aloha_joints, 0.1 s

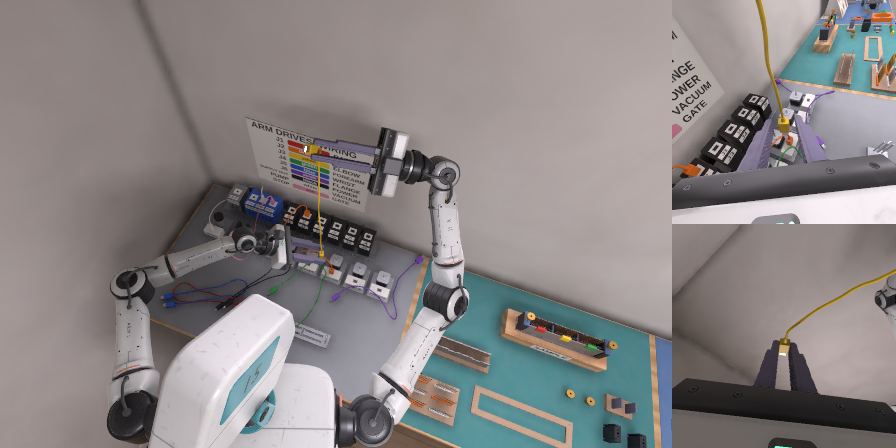R joints 99 38 -42 64 -30 68 90, 493 -123 725, 2 98 21, -64 17 -75, 17. L joints 85 23 -92 85 -66 35 -36, 530 -120 190, 12 -81 -57, -99 -14 0, 38. Torso joints 388. Base. Camera 4 -145 1274, 51 -2 -86, 1 -100 3
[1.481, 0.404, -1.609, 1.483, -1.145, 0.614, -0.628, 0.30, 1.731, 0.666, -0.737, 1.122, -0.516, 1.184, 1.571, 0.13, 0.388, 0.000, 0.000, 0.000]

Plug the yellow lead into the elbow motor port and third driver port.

[1.481, 0.404, -1.609, 1.483, -1.145, 0.614, -0.628, 0.00, 1.730, 0.666, -0.737, 1.122, -0.516, 1.183, 1.571, 0.00, 0.388, 0.000, 0.000, 0.000]
